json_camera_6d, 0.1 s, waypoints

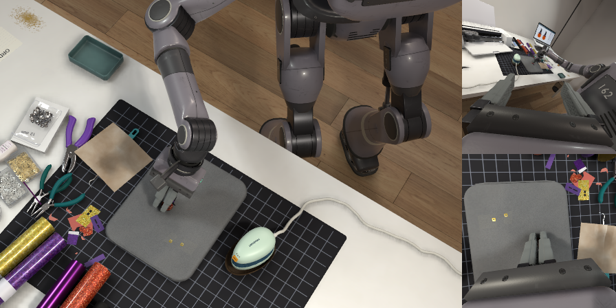R -142 100 1501, -38 65 66, -86 -52 2, 8. L 526 -166 1361, -95 30 2, -29 -95 14, 94. Camera 1407, 6 -47 -88
{"right": {"position": [-0.142, 0.100, 1.501], "rotation": [-0.351, 0.558, -0.752, -0.856, -0.516, 0.017], "gripper": 0.008}, "left": {"position": [0.526, -0.166, 1.361], "rotation": [-0.056, -0.125, -0.991, -0.295, -0.946, 0.136], "gripper": 0.094}}

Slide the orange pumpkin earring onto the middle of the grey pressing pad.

{"right": {"position": [-0.127, 0.120, 1.497], "rotation": [-0.342, 0.568, -0.748, -0.862, -0.507, 0.009], "gripper": 0.009}, "left": {"position": [0.526, -0.165, 1.361], "rotation": [-0.056, -0.125, -0.991, -0.295, -0.946, 0.136], "gripper": 0.094}}
